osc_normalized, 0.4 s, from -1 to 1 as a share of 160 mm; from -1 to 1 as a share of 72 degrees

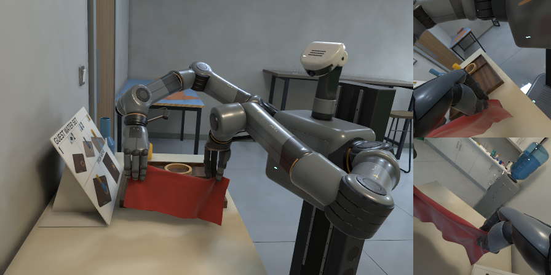R 571 -146 172, -1 -1 -100, 35 94 -1, 0, tips 17 40 123, 24 53 126, 6 50 125, -13 47 121. L 359 -69 172, 0 1 -100, 36 93 1, 0, tips 15 -39 123, 24 -50 125, 6 -50 125, -13 -48 121. Base. Camera 850 666 543, -49 -82 -28, -87 49 9

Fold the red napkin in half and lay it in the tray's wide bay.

[-0.075, -0.185, -0.153, 0.028, -0.015, 0.000, 1.00, 0.000, 0.000, 0.000, 0.000, 0.000, 0.000, 0.000, 0.000, 0.000, 0.000, 0.000, 0.000, -0.096, -0.210, -0.125, 0.000, 0.000, 0.000, 1.00, 0.000, 0.000, 0.000, 0.000, 0.000, 0.000, 0.000, 0.000, 0.000, 0.000, 0.000, 0.000, 0.000, 0.000, 0.000]
